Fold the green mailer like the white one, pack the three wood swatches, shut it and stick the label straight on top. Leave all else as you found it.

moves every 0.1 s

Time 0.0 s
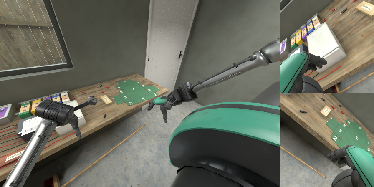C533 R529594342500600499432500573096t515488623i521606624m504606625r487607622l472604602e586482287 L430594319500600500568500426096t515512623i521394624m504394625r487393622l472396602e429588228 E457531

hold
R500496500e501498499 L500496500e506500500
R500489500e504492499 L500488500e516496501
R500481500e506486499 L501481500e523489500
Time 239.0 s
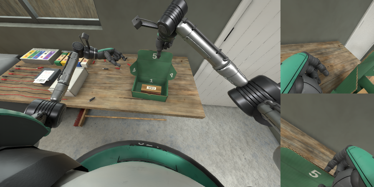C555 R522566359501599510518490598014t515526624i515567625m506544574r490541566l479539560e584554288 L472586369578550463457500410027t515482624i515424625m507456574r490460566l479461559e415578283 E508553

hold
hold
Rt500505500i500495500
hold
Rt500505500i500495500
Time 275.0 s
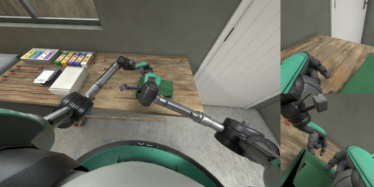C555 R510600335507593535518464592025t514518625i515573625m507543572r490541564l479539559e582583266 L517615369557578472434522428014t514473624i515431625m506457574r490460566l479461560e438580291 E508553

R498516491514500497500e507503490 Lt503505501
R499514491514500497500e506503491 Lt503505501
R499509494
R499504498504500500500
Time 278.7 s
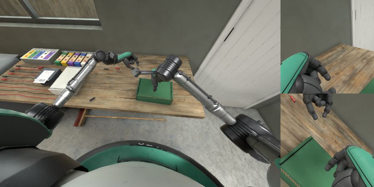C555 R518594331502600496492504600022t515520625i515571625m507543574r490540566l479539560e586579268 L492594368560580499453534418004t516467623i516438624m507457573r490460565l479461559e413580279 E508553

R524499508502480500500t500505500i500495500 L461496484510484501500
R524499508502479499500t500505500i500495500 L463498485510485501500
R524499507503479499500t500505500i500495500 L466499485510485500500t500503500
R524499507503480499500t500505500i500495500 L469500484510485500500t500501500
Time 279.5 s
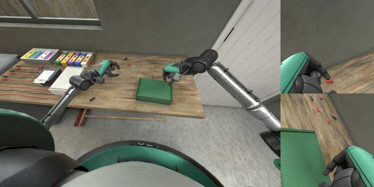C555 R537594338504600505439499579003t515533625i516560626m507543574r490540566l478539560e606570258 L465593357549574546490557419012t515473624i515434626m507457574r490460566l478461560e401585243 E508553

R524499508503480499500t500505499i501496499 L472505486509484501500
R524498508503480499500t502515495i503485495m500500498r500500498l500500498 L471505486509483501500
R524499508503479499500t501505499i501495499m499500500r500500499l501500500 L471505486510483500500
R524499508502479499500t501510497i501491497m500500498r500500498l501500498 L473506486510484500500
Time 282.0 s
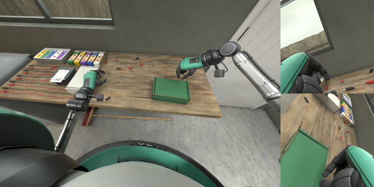C555 R556594345501599514405497532000t515537625i516556625m506543574r490540566l479539560e614563258 L446595349527562574515573434012t515473624i515434626m507457574r490460566l478461560e428593215 E508553

B489553502
B489555502
B489557502
B489558502
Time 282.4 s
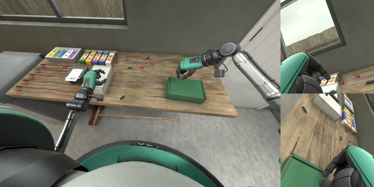C555 R556594345501599514405497532000t515537625i516556625m506543574r490540566l479539560e614563258 L446595349527562574516573434012t515473624i515434626m507457574r490460566l478461560e428593215 E508553

B488558502
B488558502
B489557502
B490555501
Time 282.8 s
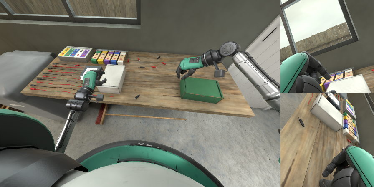C555 R556594345502599514405497532000t515537625i516556625m506543574r490540566l479539560e615563258 L447595349527562574516573434012t515473624i515434626m507457574r490460566l478461560e429593215 E508553

B490552501
B490549501
B491545502
B492540502
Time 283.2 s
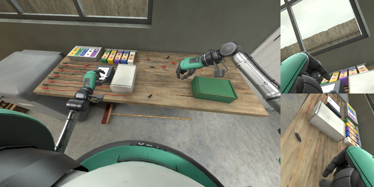C555 R556594345502599514405497532000t515537625i516556625m506543574r490540566l479539560e614563258 L447595349527562574516573434012t515473624i515434626m507457574r490460566l478461560e428593215 E508553

B493535501
B494530501
R502500500500500500500 B495525501
B496519501
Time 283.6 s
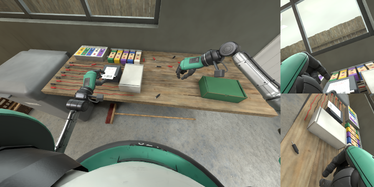C555 R556594345502599514405497532000t515537625i516556625m506543574r490540566l479539560e613563258 L447596349527562574516573433012t515473624i515434626m507457574r490460566l478461560e427593214 E508553

B498512500
B499506500
hold
hold
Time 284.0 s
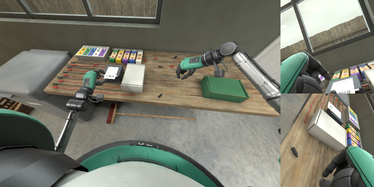C555 R556594345502599514405497532000t515537625i516556625m506543574r490540566l479539560e612563258 L447595349527562574516573433012t515473624i515434626m507457574r490460566l478461560e426593214 E508553

R501500500
hold
hold
hold
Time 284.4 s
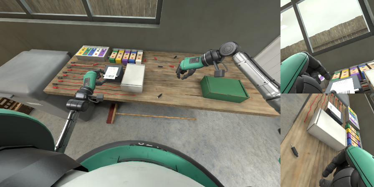C555 R556594345502599514405497532000t515537625i516556625m506543574r490540566l479539560e612563258 L447595349527562574516573434012t515473624i515434626m507457574r490460566l478461560e426593214 E508553

hold
hold
E505497
E526487
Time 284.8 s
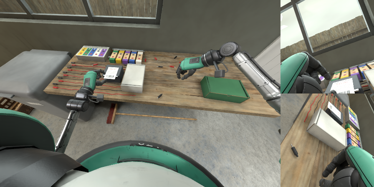C555 R557594344502599514406497533000t515537625i516556625m506543574r490540566l479539560e612563257 L447595349528562574515573433012t515473624i515434626m507457574r490460566l478461560e425593215 E508553

E556472
E581459
E587455
E568465
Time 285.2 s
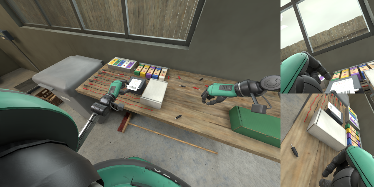C546 R588597320506599512420497559000t515537625i516556625m506543574r490540566l479539560e614566221 L485598357548562562495573432012t515473624i515434626m507457574r490460566l478461560e424596236 E525544

hold
hold
hold
hold
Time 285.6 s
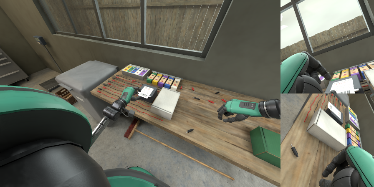C543 R596598311507599512426497567000t515537625i516556625m506543574r490540566l479539560e613567209 L497599358554562557488573433012t515473624i515434626m507457574r490460566l478461560e425597242 E531541

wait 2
L500501500
L500510501503499498500
L500520503507497496500
L501530506510495495500
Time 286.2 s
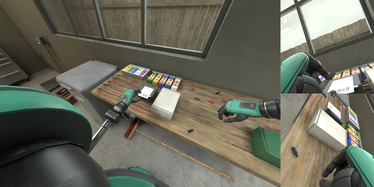C543 R596598311507599512426497567000t515537625i516556625m506543574r490540566l479539560e613567209 L497603358555558561491576436012t515473624i515434626m507457574r490460566l478461560e426597241 E531541

L503533509511495495500
L507525513507497496500
L510512518503498498500
L509503517
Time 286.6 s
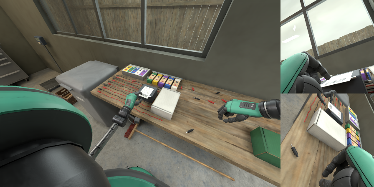C543 R596598311507599512426497567000t515537625i516556625m506543574r490540566l479539560e613567209 L500613365554548569499583444012t515473624i515434626m507457574r490460566l478461560e433601244 E531541

L507501512
L503500506
hold
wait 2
Lt500495500i500506500
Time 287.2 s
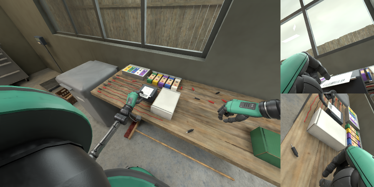C543 R596598311507599512426497567000t515537625i516556625m506543574r490540566l479539560e613567209 L501613367554548569499583444012t515473624i515434626m507457574r490460566l478461560e436602247 E531541

hold
Lt500495500i501507500
Lt500495500i501507500
Lt500496500i501507500
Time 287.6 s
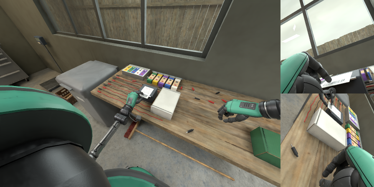C543 R596598311507599512426497567000t515537625i516556625m506543574r490540566l479539560e613567209 L501613367554548569499583444003t515467624i516441626m507457574r490460566l478461560e436602247 E531541

Lt500496500i501507500
Lt500495500i501506499
Lt500495500i500502499
Lt500498500i500503499
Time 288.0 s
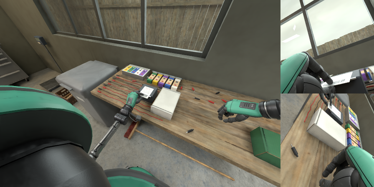C543 R596598311507599512426497567000t515537625i516556625m506543574r490540566l479539560e613567209 L501613367554548569499583444000t515463625i516446626m507457574r490460566l478461560e436602247 E531541

Lt501490496i502513495m500500499r500500499l501500499
Lt502481492i504524490m500500497r500500497l501500497
Lt503474487i506531484
Lm500500497r500500497
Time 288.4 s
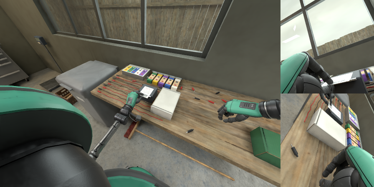C543 R596598311507599512426497567000t515537625i516556625m506543574r490540566l479539560e613567209 L501612367554548569499583444000t515459623i517448626m507457572r490460564l479461557e436602247 E531541

Lt503476489m500500497r500500497l501500498
L499501498t503477489i505529485m500500497l501500498
L498500496m500500497r500500497l500500498
L496498493m500500497r500500497l500500498
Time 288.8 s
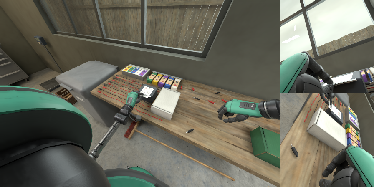C543 R596598310507599512426497567000t515537625i516556625m506543574r490540566l479539560e613567209 L501612367554547570499583444000t515459623i517448626m507457568r490460561l479461555e435602247 E531541

L495495490
L493488487i506529484m500500497r500499497l500499498
L494482488
L496474492t504482492i505526487m500499498l500499498
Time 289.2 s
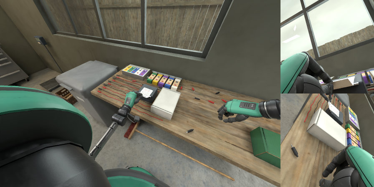C543 R596598311507599512426497567000t515537625i516556625m506543574r490540566l479539560e613567209 L499608363554548569499583444000t514458623i517449625m507457565r490459557l479460553e434600243 E531541

L498467495t503487495i504520491m500499498r500499499
L498462497l500499499
L498460497m500499499r500499499
L498464497r499499499
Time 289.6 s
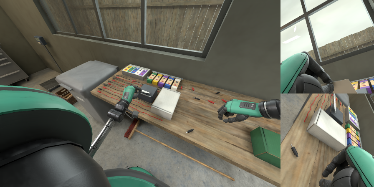C543 R596598311507599512426497567000t515537625i516556625m506543574r490540566l479539560e613567209 L498594361554548569498583444000t514459623i517450625m507455563r490458556l478459551e433600240 E531541

L499472497
L500482498
hold
L500497500
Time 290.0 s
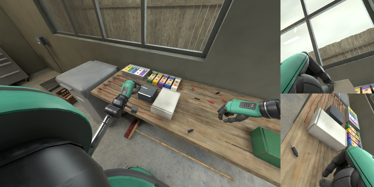C543 R596598311507599512426497567000t515537625i516556625m506543574r490540566l479539560e613567209 L498585360554548569499583444000t514459623i517450625m507455563r490458556l478459551e434600240 E531541

hold
hold
Lt504485494r500499500 B500498500
B501493500
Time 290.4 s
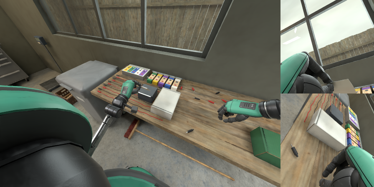C543 R596598311507599512426497567000t515537625i516556625m506543574r490540566l479539560e613567209 L498585360554548569499583444000t514459623i517450625m507455563r490458556l478459551e434600240 E531541

L500500500 B502486499
B503477499
B504469498
B505462498
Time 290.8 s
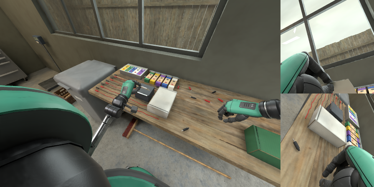C543 R596598310507599512426498567000t515537625i516556625m506543574r490540566l479539560e614567208 L498586360554548569499583444000t515459623i517450625m507455563r490457556l478459551e435600240 E531541

B505456497
B506450498
B507445497
B508441497
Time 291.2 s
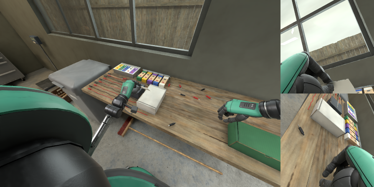C543 R596598311507599512426498567000t515537625i516556625m506543574r490540566l479539560e613567209 L498585360554548569499583444000t515459623i517450625m507455563r490457556l478459551e435600240 E531541

B507437497
B508435497
B508434496
B508433496
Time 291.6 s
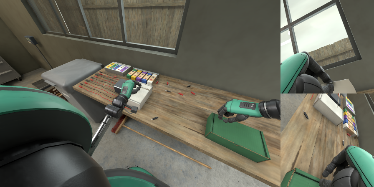C543 R596598311507599512426497567000t515537625i516556625m506543574r490540566l479539560e613567209 L498585360554548569499583444000t515459623i517450625m507455563r490457556l478459551e434600241 E531541

B508433497
B508435497
B508438497
B507442497
